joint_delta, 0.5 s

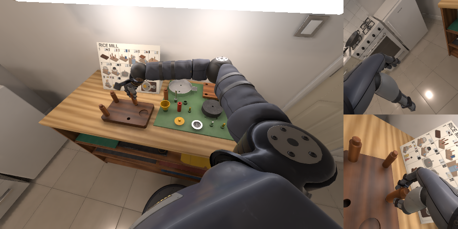R joints 84 37 -91 91 56 -57 50, 646 -129 104, 3 1 -100, 97 24 4, 19, tips 15 30 124, 24 63 126, 7 65 125, -10 43 56, -22 42 51. L joints 63 130 -66 136 76 -52 49, 300 500 201, 0 0 -100, -88 -48 0, 96, tips 15 12 123, 21 -106 124, 4 -106 125, -13 -107 122, -28 -104 102. Torso joints 710. Base. Head -34 52. Camera 113 -42 555, 52 -35 -78, -56 -83 0

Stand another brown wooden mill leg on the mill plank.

R488498498494489510502486t502526490i497485495m499485494r500499500l500500500 B500500500
